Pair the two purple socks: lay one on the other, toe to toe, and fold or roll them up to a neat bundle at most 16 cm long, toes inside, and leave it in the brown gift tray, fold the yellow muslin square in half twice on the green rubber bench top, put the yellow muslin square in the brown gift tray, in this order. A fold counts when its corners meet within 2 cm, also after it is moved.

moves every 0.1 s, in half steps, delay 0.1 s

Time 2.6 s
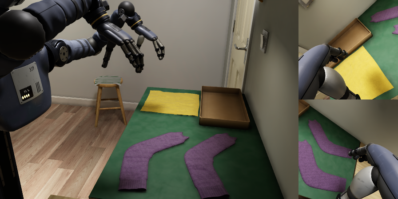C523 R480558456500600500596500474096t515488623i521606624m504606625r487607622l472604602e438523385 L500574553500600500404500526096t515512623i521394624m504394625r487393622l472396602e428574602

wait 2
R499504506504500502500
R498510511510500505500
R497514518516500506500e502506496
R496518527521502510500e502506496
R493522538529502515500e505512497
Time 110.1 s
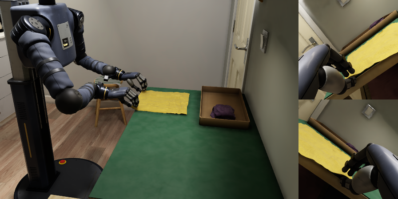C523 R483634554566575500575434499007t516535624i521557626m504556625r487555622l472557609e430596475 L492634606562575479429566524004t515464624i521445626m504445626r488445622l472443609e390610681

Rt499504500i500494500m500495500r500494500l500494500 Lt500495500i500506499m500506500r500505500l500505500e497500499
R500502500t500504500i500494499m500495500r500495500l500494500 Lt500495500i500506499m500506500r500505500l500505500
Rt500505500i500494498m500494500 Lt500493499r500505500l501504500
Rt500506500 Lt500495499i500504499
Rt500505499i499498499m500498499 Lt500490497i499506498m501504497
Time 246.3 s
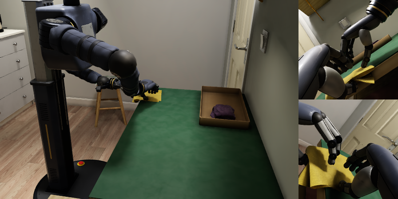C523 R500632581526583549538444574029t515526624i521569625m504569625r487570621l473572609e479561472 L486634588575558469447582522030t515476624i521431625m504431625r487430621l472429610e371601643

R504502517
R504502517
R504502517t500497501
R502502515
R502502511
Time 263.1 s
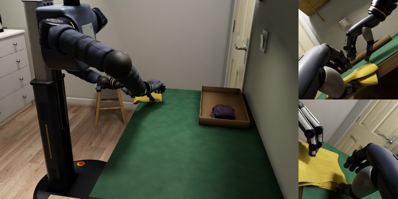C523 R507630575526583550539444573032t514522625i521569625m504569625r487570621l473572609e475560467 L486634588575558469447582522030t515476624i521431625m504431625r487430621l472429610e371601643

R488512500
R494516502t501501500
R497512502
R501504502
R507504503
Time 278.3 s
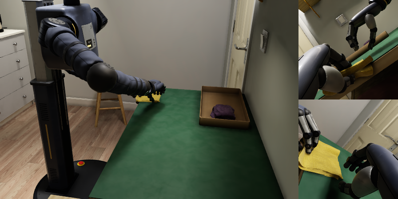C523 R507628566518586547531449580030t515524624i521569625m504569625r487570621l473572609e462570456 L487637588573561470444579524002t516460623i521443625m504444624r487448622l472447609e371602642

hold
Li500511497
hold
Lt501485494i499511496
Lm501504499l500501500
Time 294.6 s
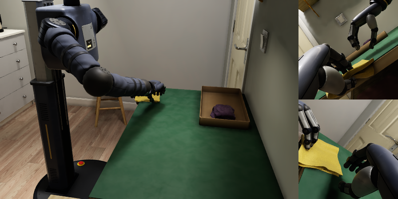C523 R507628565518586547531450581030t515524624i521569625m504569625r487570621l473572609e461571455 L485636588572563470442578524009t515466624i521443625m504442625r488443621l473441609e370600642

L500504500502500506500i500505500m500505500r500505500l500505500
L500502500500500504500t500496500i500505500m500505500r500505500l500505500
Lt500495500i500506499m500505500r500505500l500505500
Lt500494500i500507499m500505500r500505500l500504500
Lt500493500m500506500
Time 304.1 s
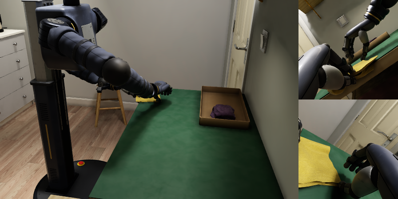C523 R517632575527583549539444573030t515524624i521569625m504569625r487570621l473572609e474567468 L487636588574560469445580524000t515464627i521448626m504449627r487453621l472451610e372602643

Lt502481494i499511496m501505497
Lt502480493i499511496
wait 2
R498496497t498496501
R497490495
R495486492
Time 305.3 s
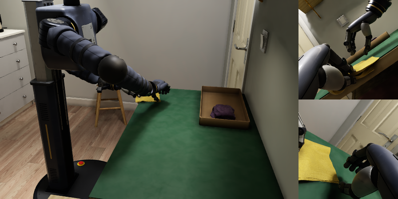C523 R513629570524584548537446576031t515523624i521569625m504569625r487570621l473572609e471563462 L487636588574560469445580524000t515464626i523449626m504449626r487453621l472451610e372602643

R474498474495488503500
hold
R501498502
hold
hold
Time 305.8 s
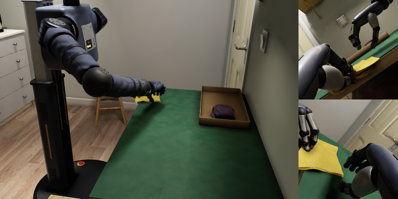C523 R507628564518586547531450581030t515524624i521569625m504569625r487570621l473572609e460571455 L487636588574560469445580524000t515464626i523449626m504449626r487453621l472451610e372602643

hold
hold
L500494500501500502500
L497488499
L497482499500500504500
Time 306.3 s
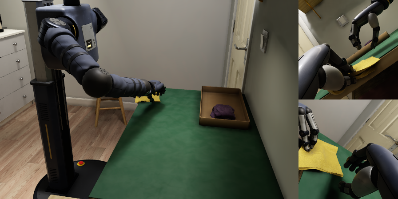C523 R507628564518586547531450581030t515524624i521569625m504569625r487570621l473572609e460571455 L487636588574560470444580524000t515464626i523449626m504449626r487453621l472451610e371602643

L499478498502500506500
L502476499503500508500
L504476500503500508500
L503484501
L500494500501500502500
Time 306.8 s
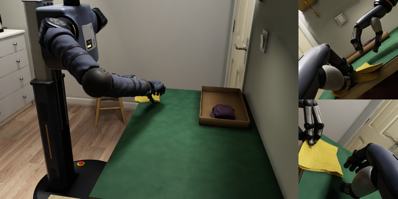C523 R507628564518586547531450581030t515524624i521569625m504569625r487570621l473572609e460572455 L487630588570565471440576525000t515464626i523449626m504449626r487453621l472451610e370600643

hold
hold
R499492472502500499500 L508482497501504502500
R500484443503500498500 L517466496502508503500
R502482432508500497500 L525460494502512503500
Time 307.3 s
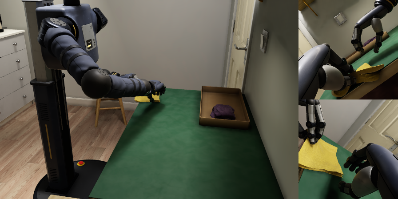C523 R507627563518586547531449581030t515524624i521569625m504569625r487570621l473572609e457574454 L488628588569566470439575526000t515464626i523449626m504449626r487453621l472451610e370600644

R511480443510500496500 L529462493503514505500
R520484454510500496500 L540464496504520507500
R529484460510502496500 L549464495504526507500
R536486460511504495500e481516500 L555466493505522508500
R542484462511504495500e490518506 L557470490508514512500
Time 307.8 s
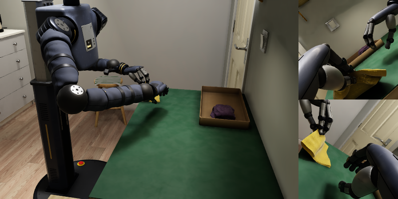C523 R511622548521582554529442576030t515524624i521569625m504569625r487570621l473572609e440584449 L497618586560571462441571539000t515464626i523449626m504449626r487453621l472451610e390609660

R550486466514504496500e498524515 L561472487509506513500
R551488472514504496500 L564474488511502514500
R535492485510502496500 L567476490512500516500
L568476492511498517500
L568474495513492520500
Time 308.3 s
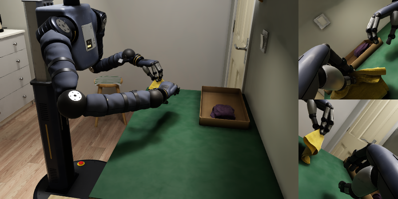C523 R523619540526574562529433568030t515524624i521569625m504569625r487570621l473572609e440589452 L513611583547581465436559549000t515464626i523449626m504449626r487453621l472451610e422618663

L567472493514486522500
L567474493513480520500
L565476494512476519500
L562476496511476517500
L557476497509476513500
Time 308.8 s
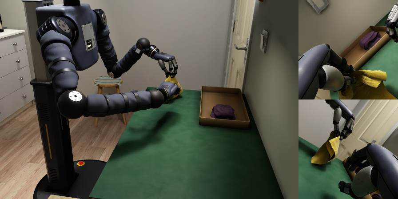C523 R523619540526574562529433568030t515524624i521569625m504569625r487570621l473572609e440589452 L531605582535592481419540544000t515464626i523449626m504449626r487453621l472451610e452621648

L556478498505478508500
L550480497503480505500
L531488497502486503500
hold
hold
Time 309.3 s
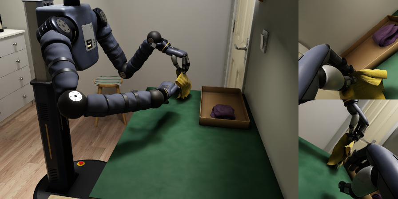C523 R523619540526574562529433568030t515524624i521569625m504569625r487570621l473572609e440589452 L544600582529595491410531530000t515464626i523449626m504449626r487453621l472451610e468617636

hold
hold
hold
hold
hold
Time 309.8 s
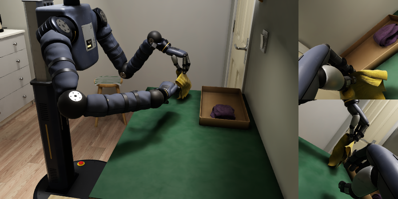C523 R523619540526574562529433568030t515524624i521569625m504569625r487570621l473572609e440589452 L544600582529595491409531529000t515464626i523449626m504449626r487453621l472451610e468617636

hold
hold
hold
hold
hold
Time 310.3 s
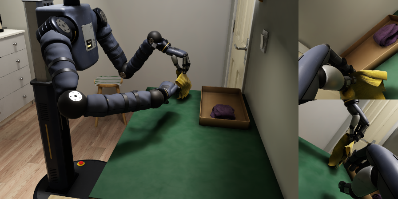C523 R523619540526574562529433568030t515524624i521569625m504569625r487570621l473572609e440589452 L544600582530595491409531529000t515464626i523449626m504449626r487453621l472451610e468617636

hold
R504498500 L503494501
R525488494496502500500 L513472499
R548478490494506502500 L526450496e555468501
R561476487495508503500 L538444492e567454509
R561478487495508503500 L543450494e559456500
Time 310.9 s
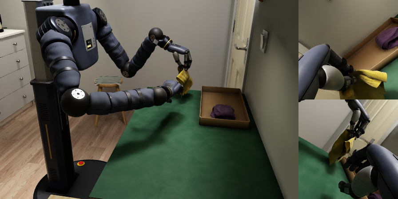C523 R528616539527576560531434569030t515524624i521569625m504569625r487570621l473572609e443587453 L547594581530595491410531529000t515464626i523449626m504449626r487453621l472451610e474613635

R559478489497508502500 L548458493
R558480487497508502500 L551466491
R559488489496508500500 L559474489
R559494489496508500500e537486517 L568480488e542460495
R557498490498508501500e536488520 L573486489e542454506
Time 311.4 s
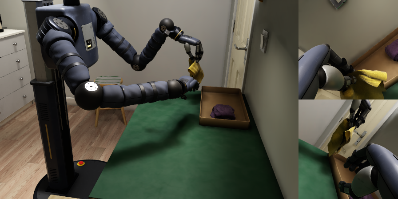C523 R545611536530578555537438569030t515524624i521569625m504569625r487570621l473572609e454583457 L560584579529595491409530529000t515464626i523449626m504449626r487453621l472451610e487603632

R557498490498508501500 L573492489e535458499
R556500491498508501500 L572498487
R557500490497510499500 L570504484e527466490
R558500491498510501500 L570508484498500497500e528462499
R558500491498510501500 L570510487e523466492
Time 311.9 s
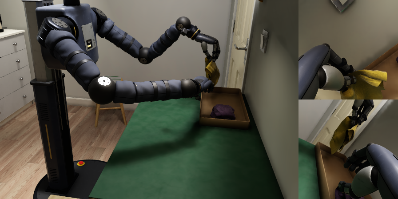C523 R560611533533580551543440567030t515524624i521569625m504569625r487570621l473572609e463581464 L580583575529595491409530529000t515464626i523449626m504449626r487453621l472451610e497592630

R558502491498510501500 L564512488e520468487
R558502491497510499500 L555512486498500497500e520466494
R556502491497510499500 L549514488e516470495
R557504492500510500500 L545518493
R557506492500510500500 L541520493501500497500
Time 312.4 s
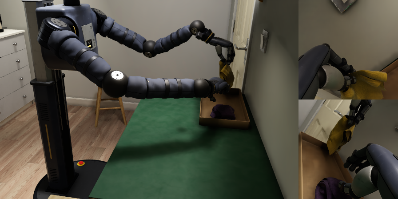C523 R576612530536581547549441564030t515524624i521569625m504569625r487570621l473572609e473579474 L597586572531595490410532529000t515464626i523449626m504449626r487453621l472451610e503582628

R553506494498510501500 L536522494
R533504496 L531524492499500498500
R511500498499502498500 L525524494498500497500
R501500497 L514512496
hold
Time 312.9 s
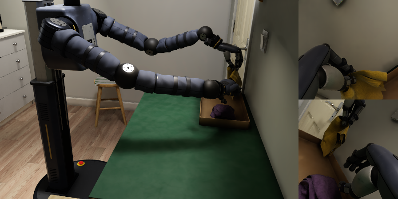C523 R587613529538581544553441561030t515524624i521569625m504569625r487570621l473572609e481576486 L606592570532594490410534529000t515464626i523449626m504449626r487453621l472451610e504578623

hold
hold
hold
L500500500
hold
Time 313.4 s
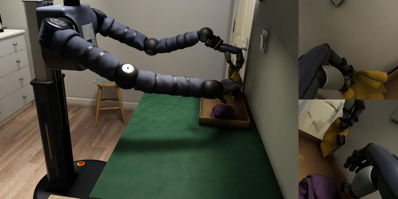C523 R587613529539581544553441561030t515524624i521569625m504569625r487570621l473572609e481576486 L607592570533594490411534529000t515464626i523449626m504449626r487453621l472451610e504578623

hold
hold
hold
hold
hold
L496500483
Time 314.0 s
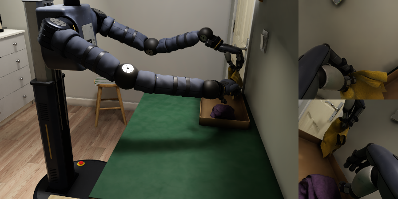C523 R587613529539581544553441561030t515524624i521569625m504569625r487570621l473572609e481576486 L607592570533594490411534529000t515464626i523449626m504449626r487453621l472451610e504578623

L493500467
L492500462
L492502465
L492502472
L492502477
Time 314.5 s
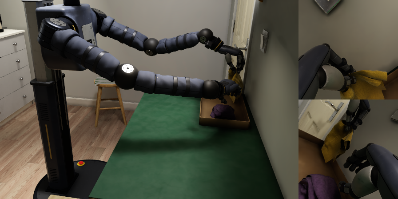C523 R587613529539581544553441561030t515524624i521569625m504569625r487570621l473572609e481576486 L605593562533594490411534529000t515464626i523449626m504449626r487453621l472451610e504578618

L495504482
L495506484
L495510489
L493514493
L492516498
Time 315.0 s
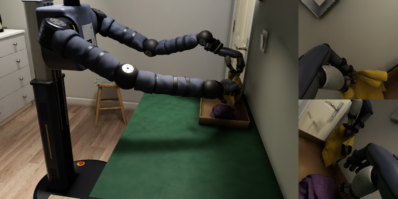C523 R587613529539581544553441561030t515524624i521569625m504569625r487570621l473572609e481576486 L604595557533594490411534529000t515464626i523449626m504449626r487453621l472451610e504578615

L491514501
L490514504
L490516504
L494510502
hold
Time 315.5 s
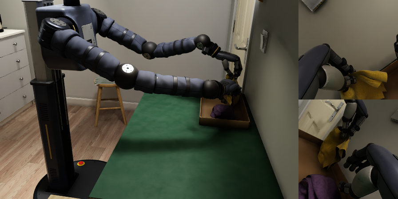C523 R587613529539581544553441561030t515524624i521569625m504569625r487570621l473572609e481576486 L602599558533594490411534529000t515464626i523449626m504449626r487453621l472451610e502582617

hold
hold
hold
hold
hold
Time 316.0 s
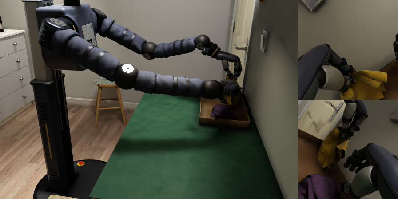C523 R587613529539581544553441561030t515524624i521569625m504569625r487570621l473572609e481576486 L602599558533594490411534529000t515464626i523449626m504449626r487453621l472451610e502582617

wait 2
L498500501
hold
L502504503
L505508508
L509510513
L510510515
L510508515
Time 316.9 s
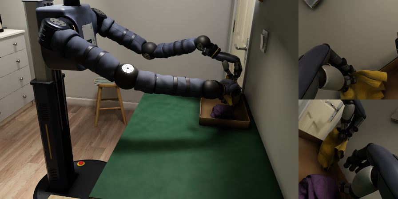C523 R587613529539581544553441561030t515524624i521569625m504569625r487570621l473572609e481576486 L603600559533594490411534529000t515464626i523449626m504449626r487453621l472451610e502583617

L510506515
L511506517
L511504517
L509502513
hold
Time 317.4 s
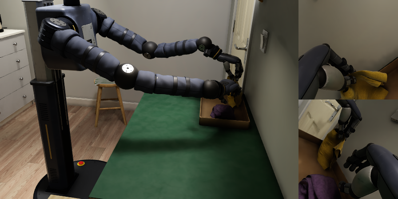C523 R587613529539581544553441561030t515524624i521569625m504569625r487570621l473572609e481576486 L605602563533594490411534529000t515464626i523449626m504449626r487453621l472451610e502582619

hold
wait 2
L498500501
L500498500
L500488496
L500476488
